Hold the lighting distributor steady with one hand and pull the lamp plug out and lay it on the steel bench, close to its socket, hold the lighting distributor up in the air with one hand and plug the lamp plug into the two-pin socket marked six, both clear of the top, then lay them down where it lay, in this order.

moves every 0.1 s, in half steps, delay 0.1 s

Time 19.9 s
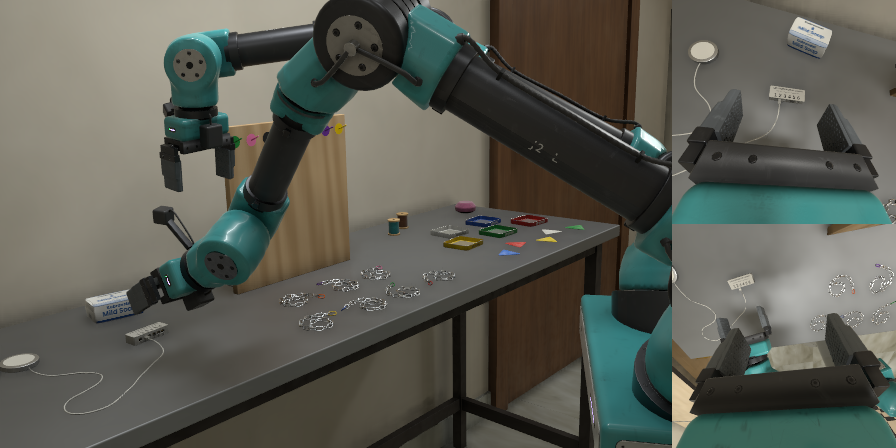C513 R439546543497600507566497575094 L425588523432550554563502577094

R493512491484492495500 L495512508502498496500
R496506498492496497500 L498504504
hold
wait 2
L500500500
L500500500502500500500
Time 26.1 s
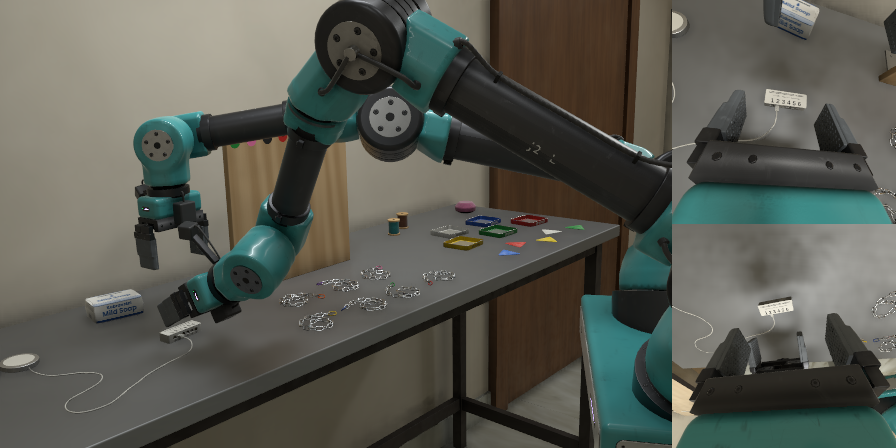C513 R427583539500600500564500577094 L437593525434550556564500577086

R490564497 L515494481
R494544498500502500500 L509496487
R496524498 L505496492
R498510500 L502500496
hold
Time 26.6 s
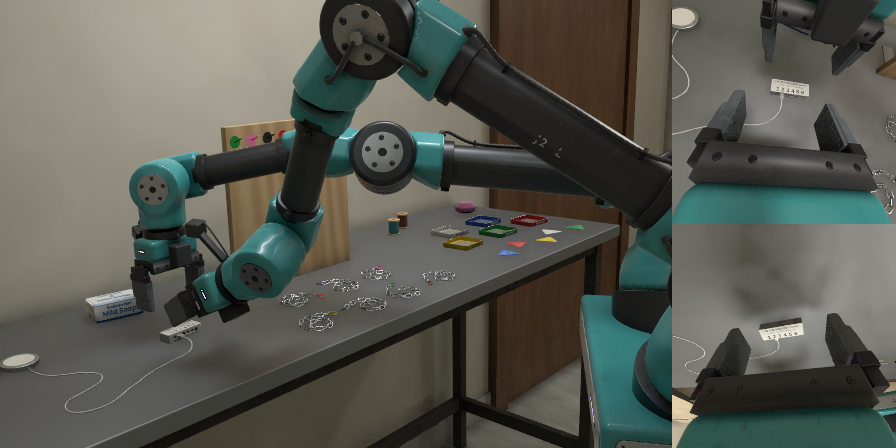C513 R424595538500600500564500577094 L440592521434550555564500577086

hold
hold
hold
R500506494 L498508502498500500460
R501516488 L496520506498500500460
R501530486500498500500 L491534509500500500460
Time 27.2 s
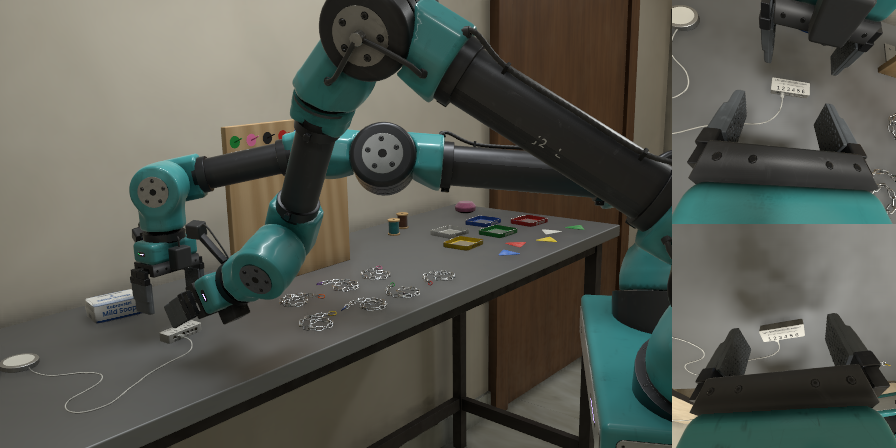C513 R425597537500600500564500577094 L439594521434551555564500577076

R501540486 L487540515502498502460
R501544490500498500500 L485540517500498502460
R500538496502498500500 L483532515500500500464
R500526498 L485518513
R500516498500498500500 L489508509
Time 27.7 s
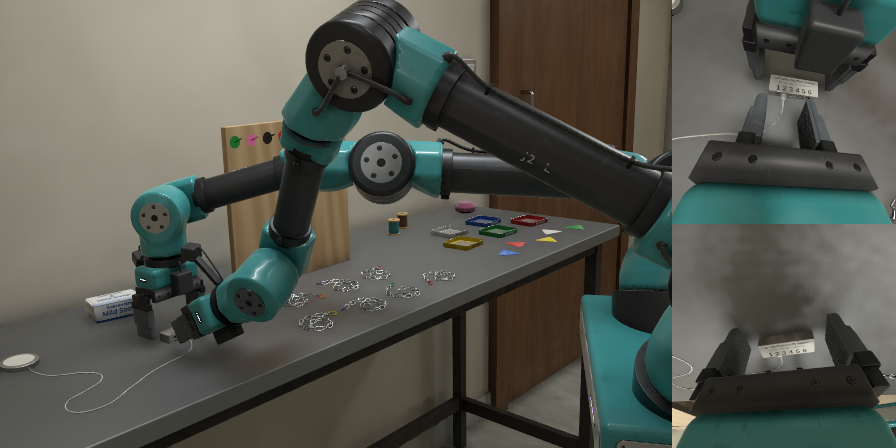C513 R425607534500600500563499578094 L435603525433550555564500577031

L496502504
L498502500
hold
R500500500
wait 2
R500500500500500500461 L498500504500498500494
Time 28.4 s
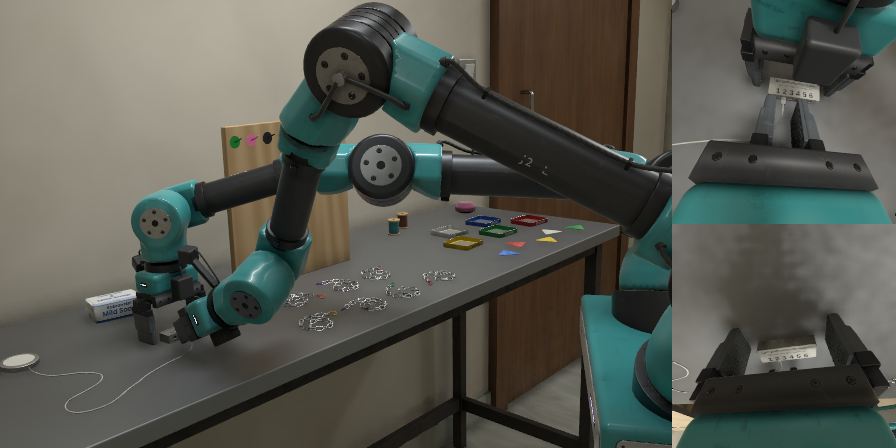C513 R425608534500600500562500578094 L434603525433550555564500577022

L494500506
L487502509
L483502513
L485502515
L487500513
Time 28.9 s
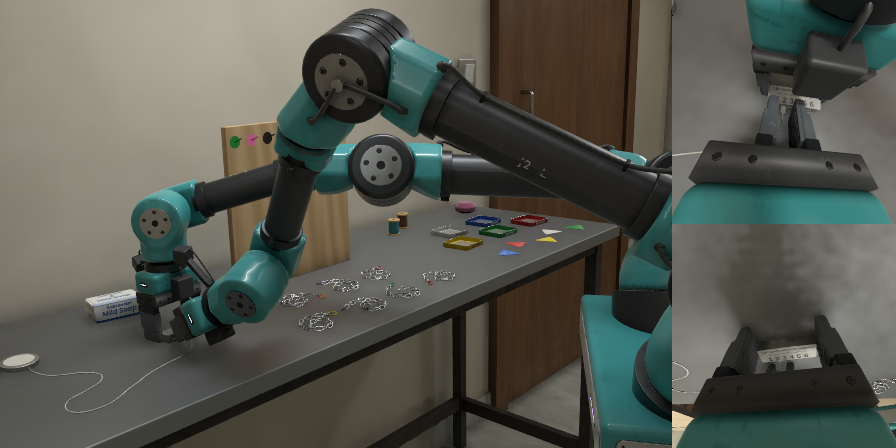C513 R425608534500600500562500578069 L431603528433550554563500578016

L491500507500498500500
L494500504
hold
hold
hold
L500500502500500500484
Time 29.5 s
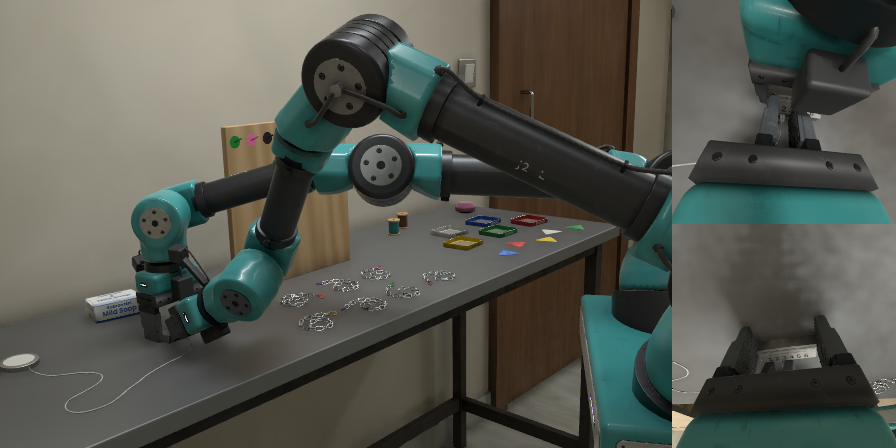C513 R425608534500600500562500578069 L430603529432550554562500578016

hold
L500500500
hold
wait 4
L502500498
L504500496
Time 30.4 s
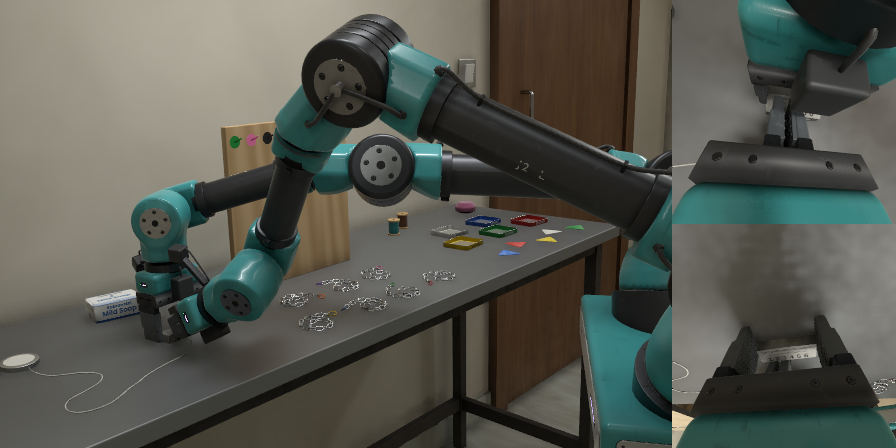C513 R425608534500600500562500578069 L430603529432550554562500578005

L508500495
L511500491
L515500489
L515500487
L509500489
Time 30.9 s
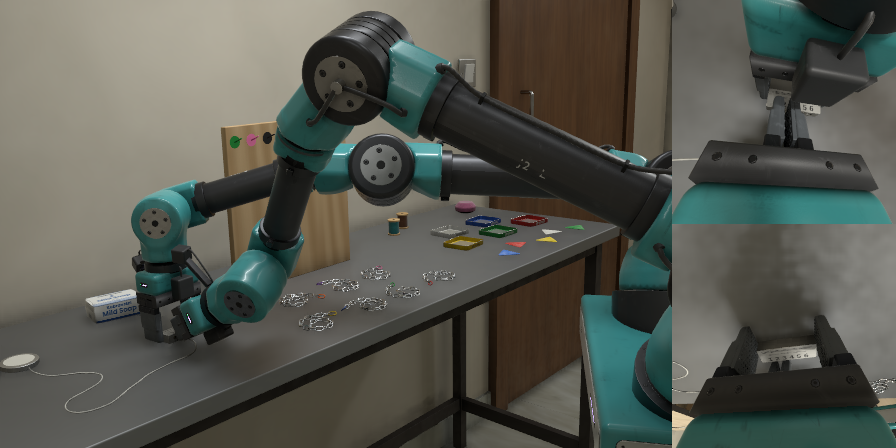C513 R425608534500600500562500578069 L432603528432550554562500578005

L505500488
L503502484
L501504482
L499506484
L497504488
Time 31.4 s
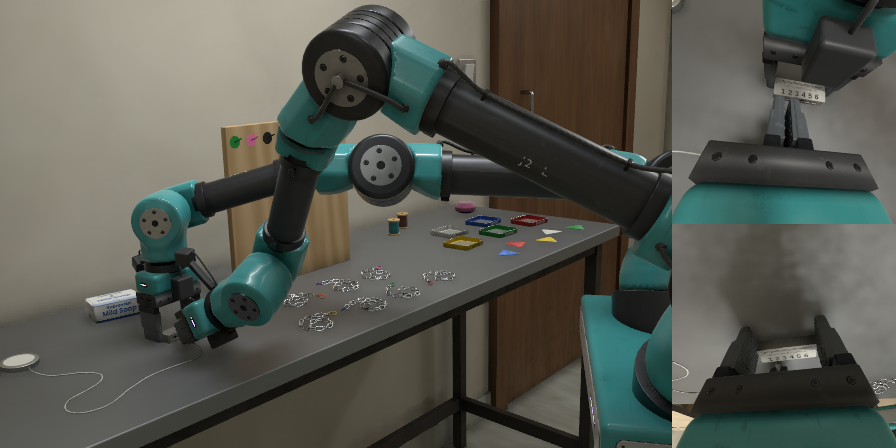C513 R425608534500600500562500578069 L433604524432550554562500578005

L498504494
hold
L500502500
hold
hold
L502500500500500500519
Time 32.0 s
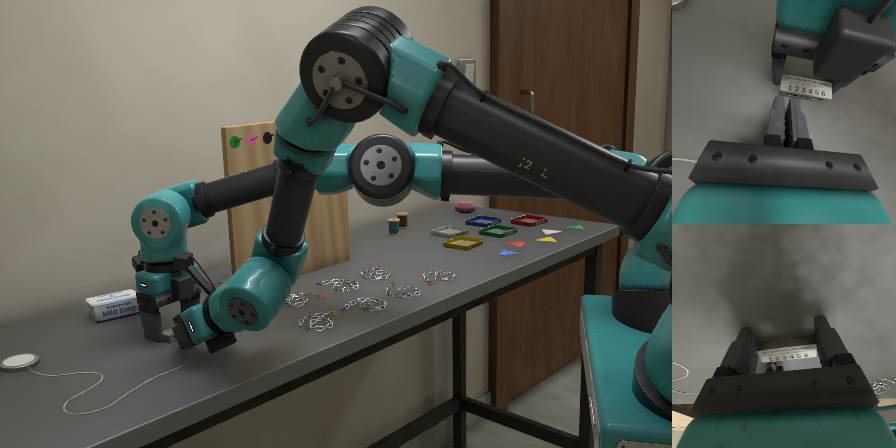C513 R425608534500600500562500578069 L433605522432550554562500578005

hold
L500500500
hold
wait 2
L502494498
L502486496
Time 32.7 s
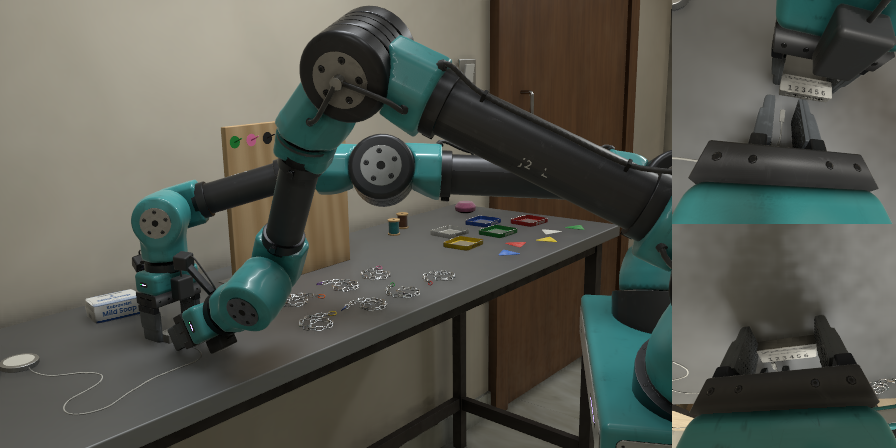C513 R425608534500600500562500578069 L433605522432550554562500578024

L502478494
L505474492
L504478494
L502488496
L500494498
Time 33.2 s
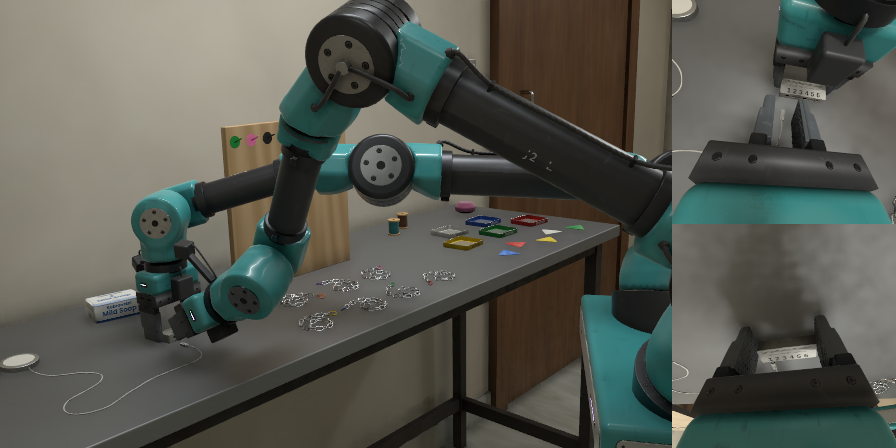C513 R425608534500600500562500578069 L434599521432550554562500578024

L500498500
hold
hold
hold
L498504504
L495510508
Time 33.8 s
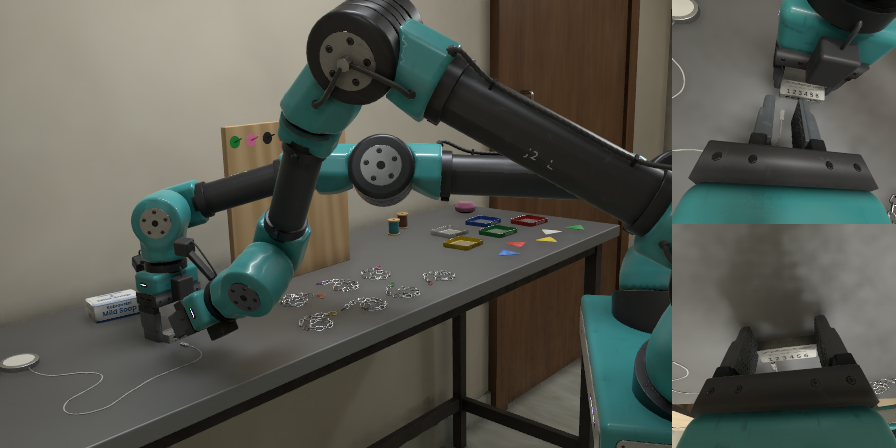C513 R425608534500600500562500578069 L434599521432550554562500578024

L495516508
L498522506
L498522504
L498518504502498500500
L500510502
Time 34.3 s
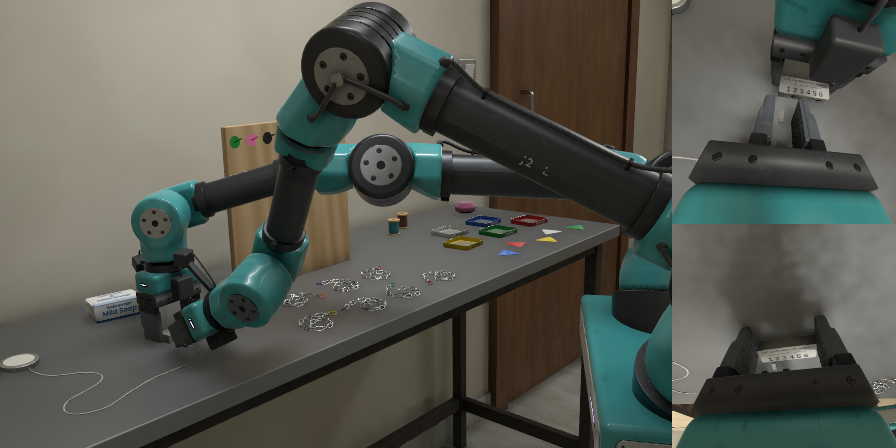C513 R425608534500600500562500578069 L433604522432550554562500578024

L500508500500500500500
hold
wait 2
L500502500500500500476
hold
hold
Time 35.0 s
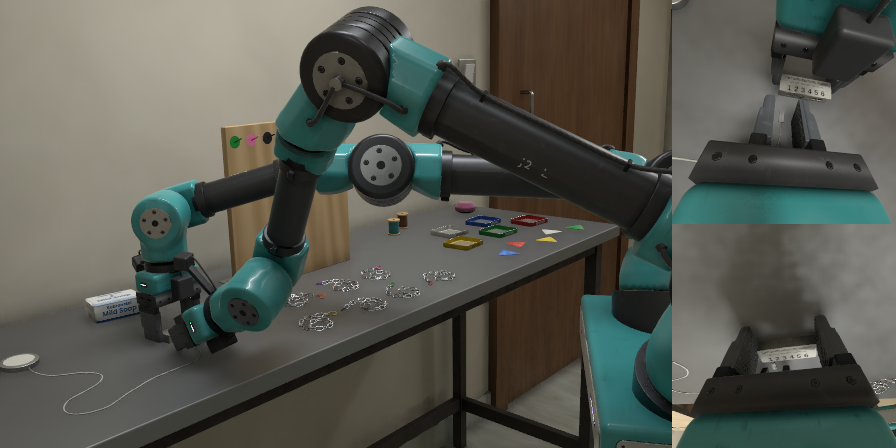C513 R425608534500600500562500578069 L433605522432550554562500579017

hold
hold
hold
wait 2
R500492500 L502494502
R500484500 L502482502
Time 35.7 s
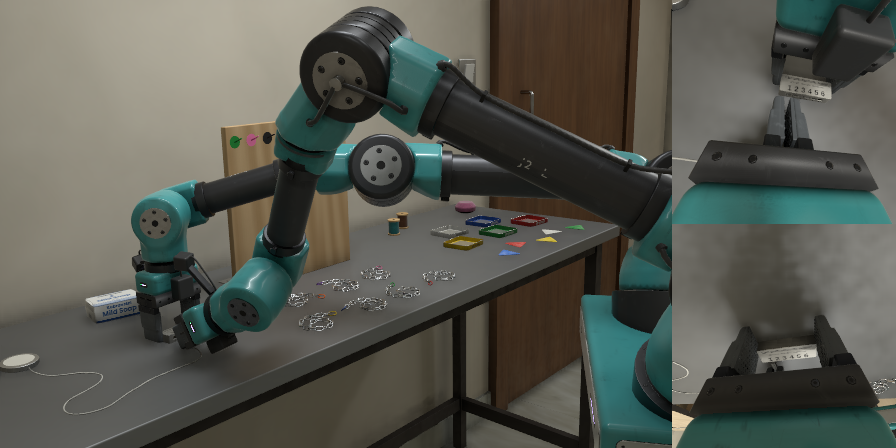C513 R425608534500600500562500578069 L433605522432550554562500579005

R502468500 L508462505
R506458500 L515450509502502502500
R510450501 L525446516
R512452499 L531450520
R512458499 L534458525500500502500
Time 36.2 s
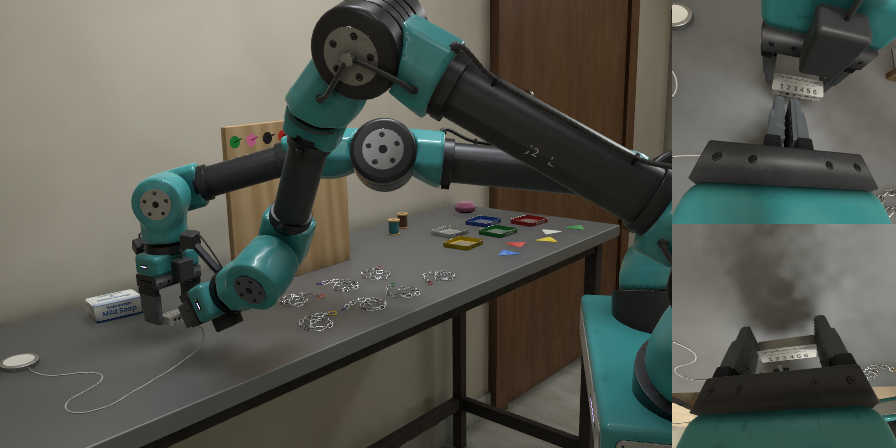C513 R426598535500600500562500578069 L437593525432549555563500578005

R512464499 L532466524502500502500
R510476501 L526478522
R506484500 L519484519
R502494500 L511490515500502500500
L503494510
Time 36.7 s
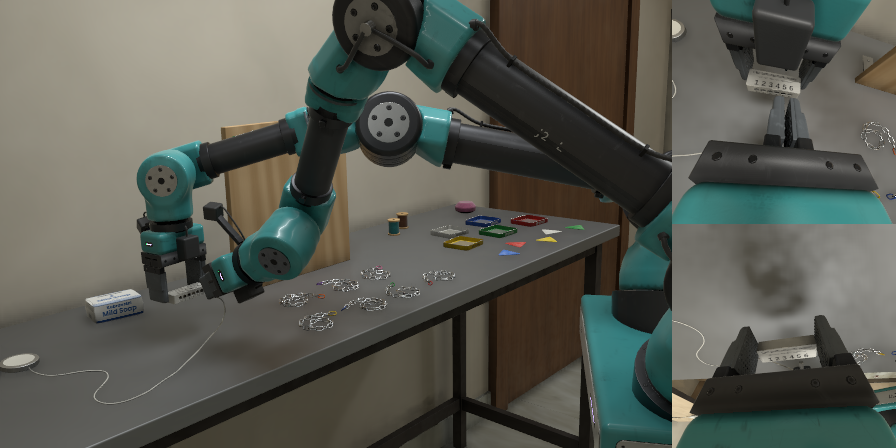C513 R429591535500600500562500578069 L445586531432548555563500578005

R500500500
hold
hold
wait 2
L493500508
L485500513500500502500
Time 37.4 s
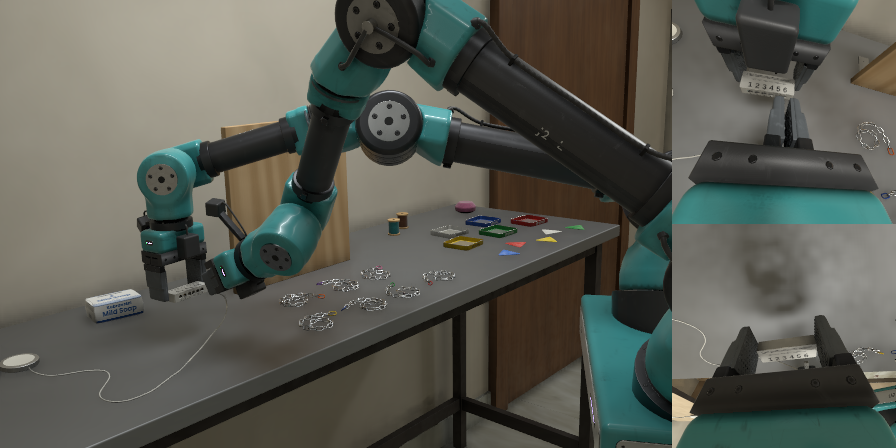C513 R429590535500600500562500578069 L445586532432548556563500577005

L485500513
L487500509
L494500506500498500500
hold
hold
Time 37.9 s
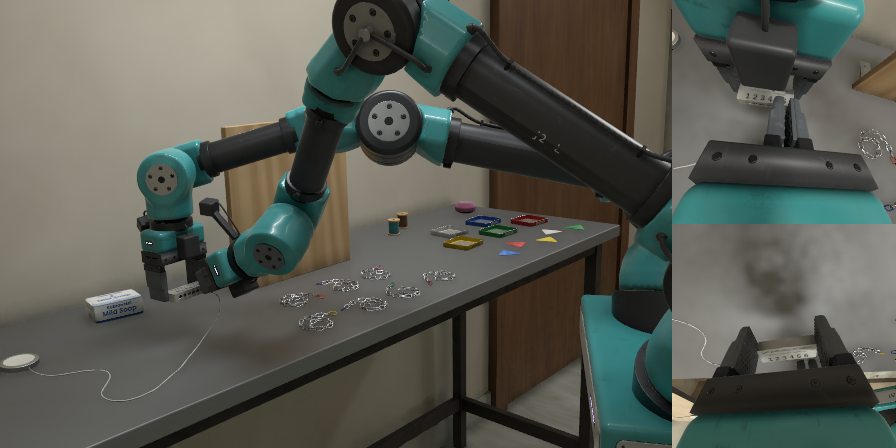C513 R429590535500600500562500578069 L442586535431547555563500578005

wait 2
L498500500
L496500502500502498500
L496502504
L496502504
L494500504
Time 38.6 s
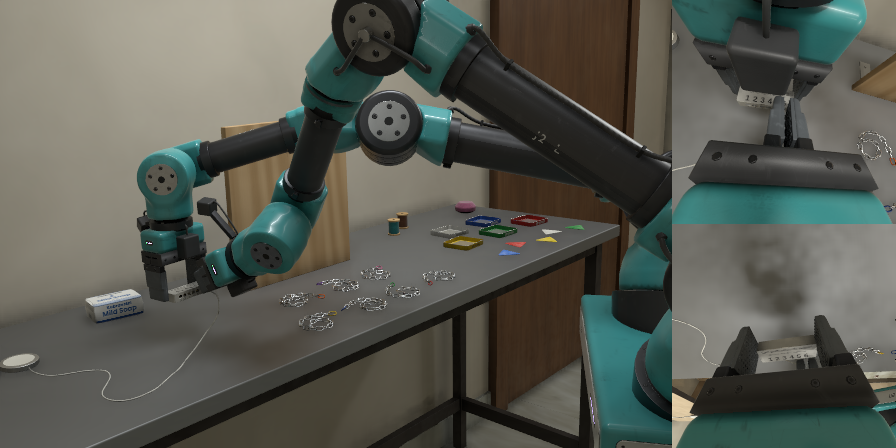C513 R429590535500600500562500578069 L441586535432548556563500577005

L494500504
L494500506
L492500505
hold
hold
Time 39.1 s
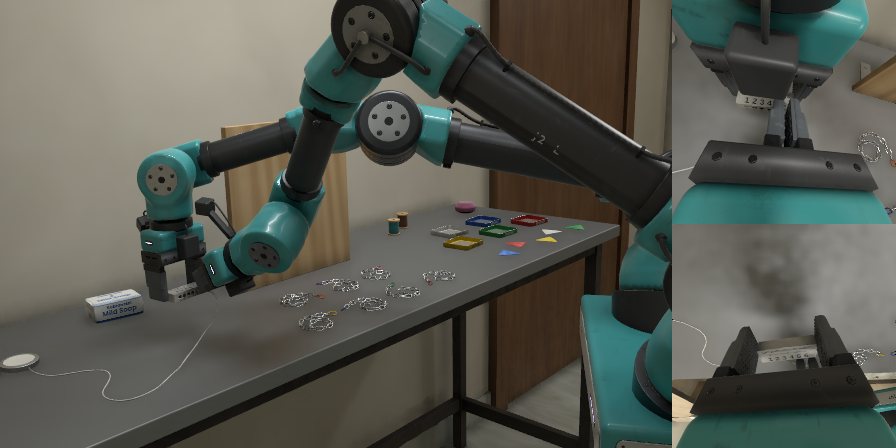C513 R428590535500600500562500578069 L440586536432548556563499577005

hold
L494500506
L491500507
L489498507
L489498507
L492500505
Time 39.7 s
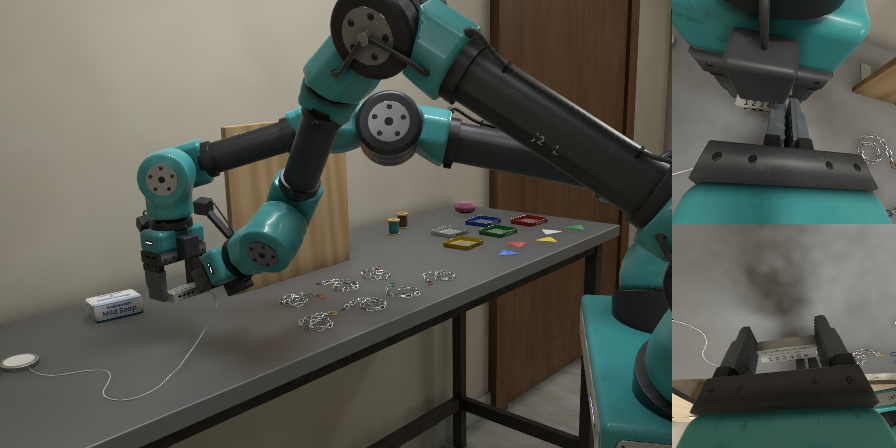C513 R428590535500600500562500578069 L439586537432548556563500577005

hold
hold
L498498500
L500498498
L502500496
L502500496
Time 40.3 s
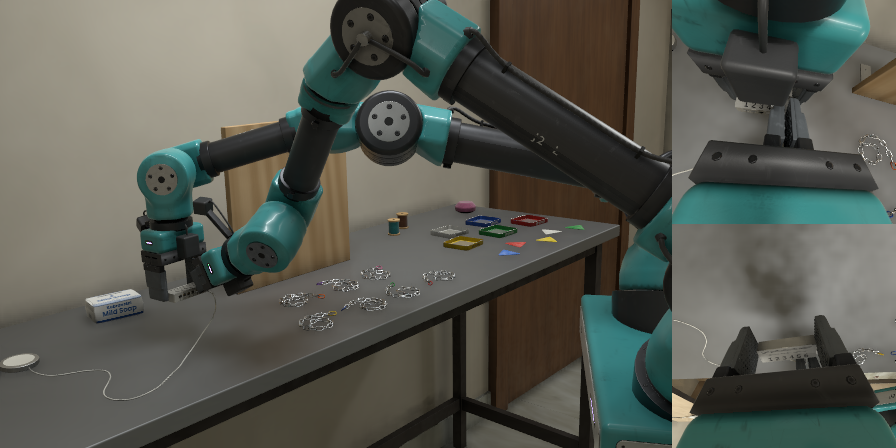C513 R429590535500600500562500578069 L439586536432548556563500577005

hold
L502500498
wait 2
L500500500500500500517
hold
L500500500
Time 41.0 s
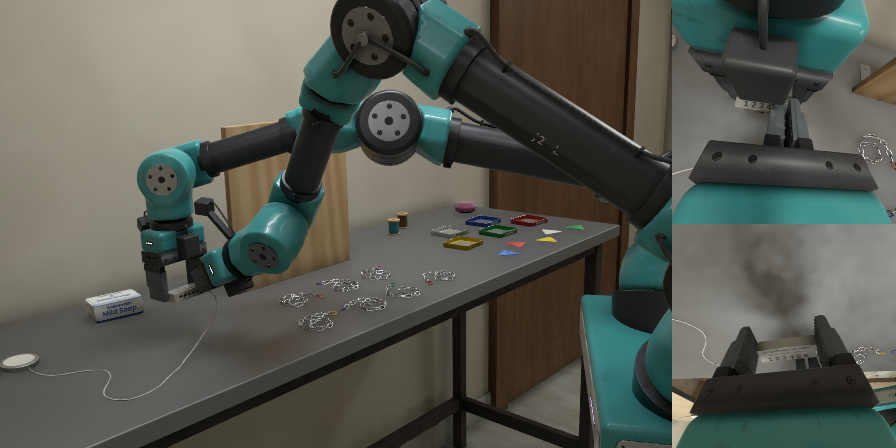C513 R429590535500600500563500578069 L440586536432547556563500577010

hold
hold
hold
hold
L506498494
L513494489
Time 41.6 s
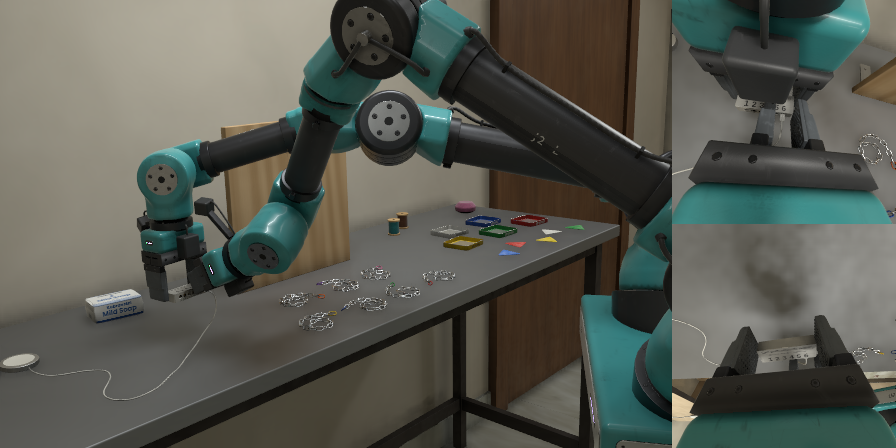C513 R429590535500600500562500578069 L440586536432547556563500577022

L519490485
L521488484
L515488485
L511492491
hold
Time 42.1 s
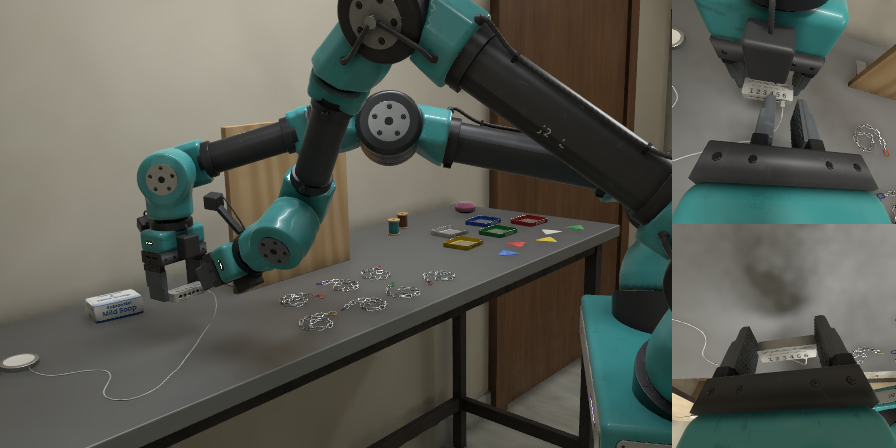C513 R429590535500600500562500578069 L445583532432547556563500577022

hold
hold
R494502500502500502500 L506496494500500500540
R488506499506500506500 L513492487500500500540
R478514498507500509500 L518486477500500500540
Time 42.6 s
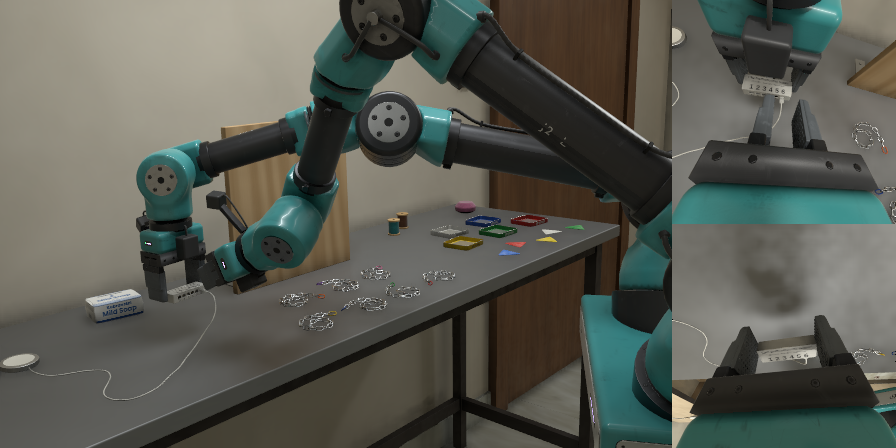C513 R427591534498600502562500578069 L446582531432547556563500577034

R468522500509500511500 L522484470500500500540
R464530499511500513500 L523482466500500500537
R466530500511500513500 L521482461
R470532500511500513500 L517482459
R472532500509500513500 L513482459
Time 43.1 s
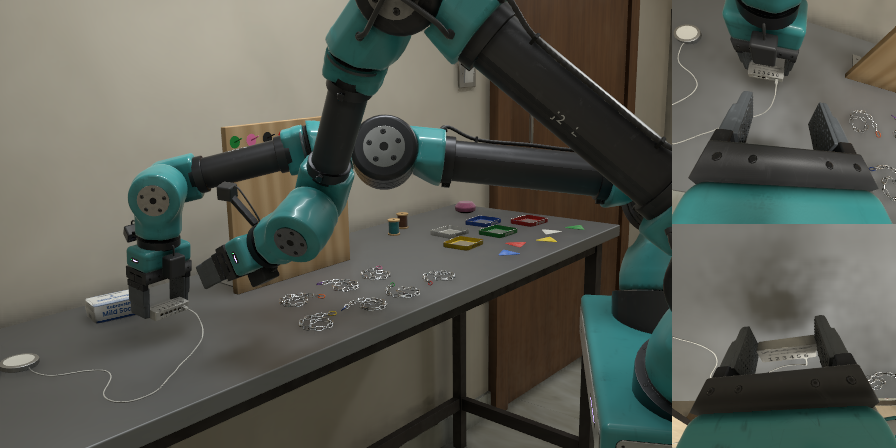C513 R419598534487599511563499578069 L452577521432547556563500577079

R476530502507500511500 L509484463
R482528501506500506500 L506488468
R488522499 L506490478
R492518499 L503494486
R496514502
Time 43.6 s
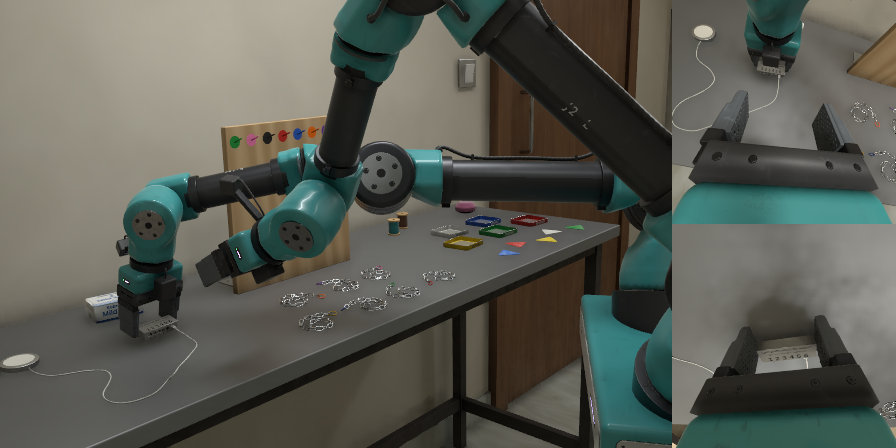C513 R414605534482597515563500578069 L454574514432547556563500577080

R496506500 L500500498
R498504500
hold
hold
R500502500500500500521
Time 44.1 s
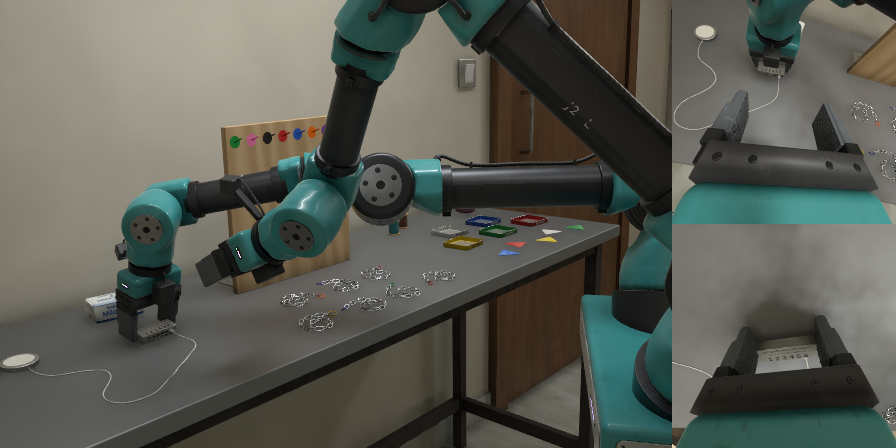C513 R414606534482597515563500578069 L454574513432547556563500577080

hold
hold
hold
hold
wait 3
R500492500
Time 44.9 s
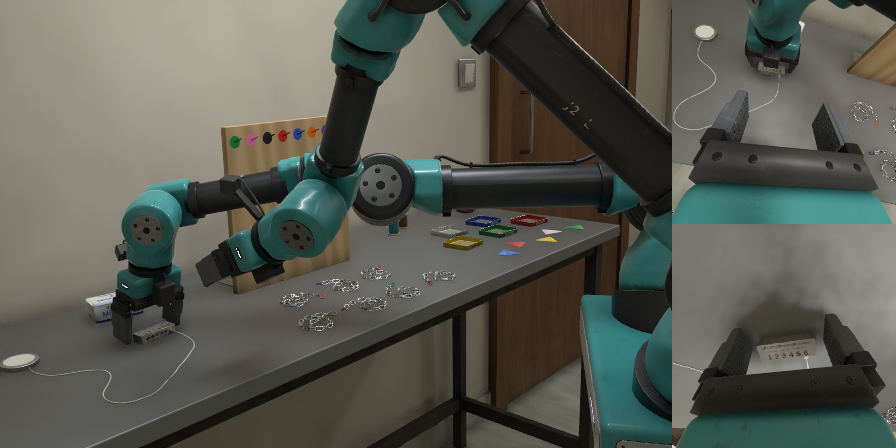C513 R414606534482597515563500578090 L454574513432547556563500577080

R502482500
R504464500
R506450502
R512438503
R516432503
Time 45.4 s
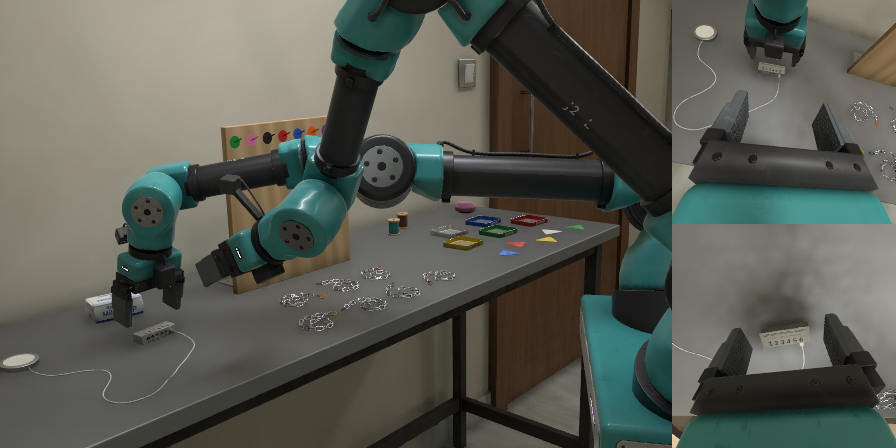C513 R415596535482597515563500578090 L454574513432547556563500577080

R522428506
R525434508
R522450508
R514472505
R508488503
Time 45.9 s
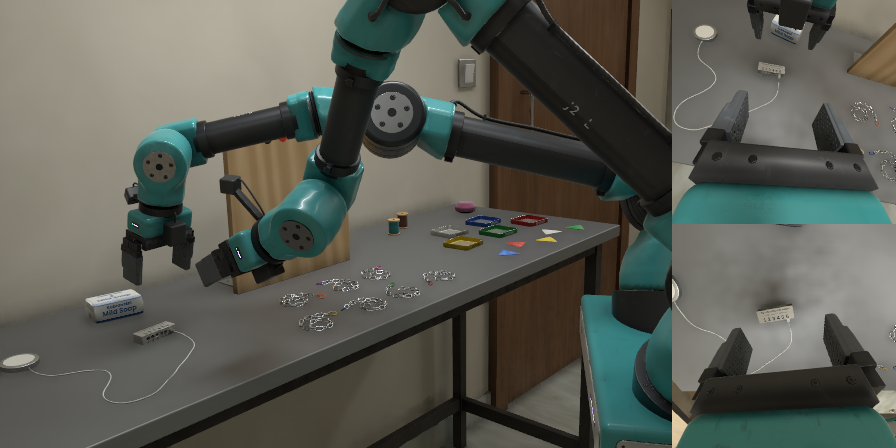C513 R421581536482597515563500578090 L454574513432547556563500577080

hold
hold
hold
hold
hold
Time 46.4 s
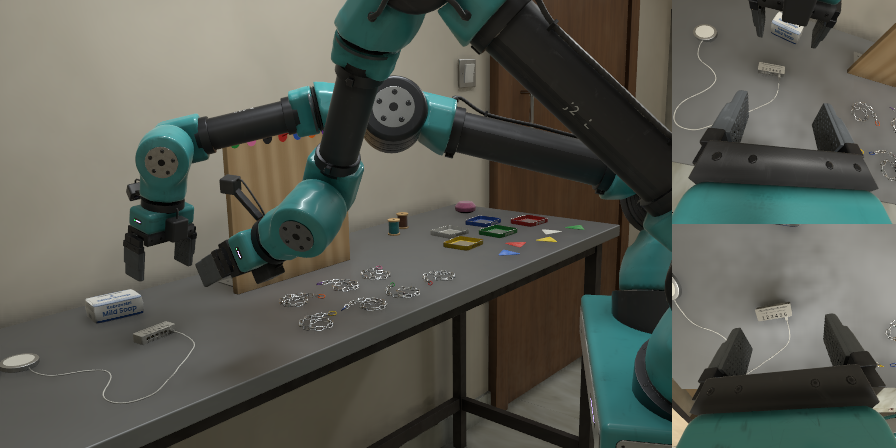C513 R421580536482597515563500578090 L454574513432547556563500577080

hold
hold
hold
hold
hold
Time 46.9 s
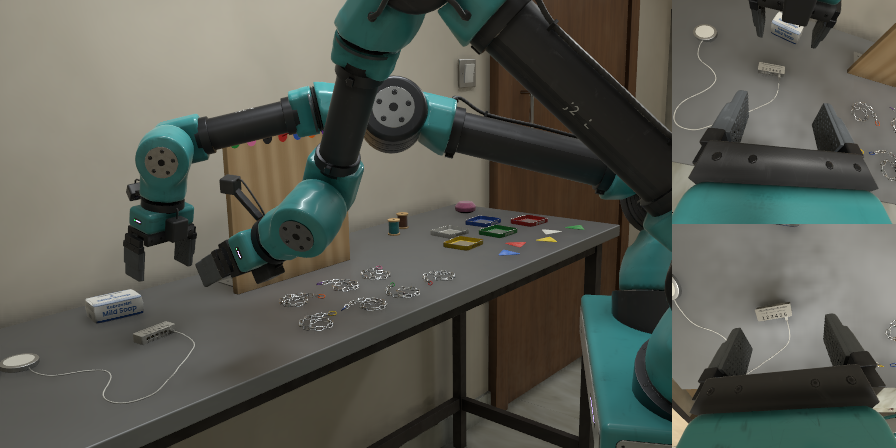C513 R421580536482597515563500578090 L454574513432547556563500577080

done
